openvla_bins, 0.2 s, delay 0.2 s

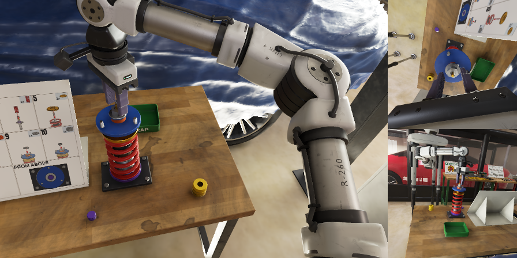R -173 -57 612, -10 68 72, -69 -57 44, 38. Camera 1446, 10 -68 -73

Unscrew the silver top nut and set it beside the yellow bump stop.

128 128 128 128 128 128 89
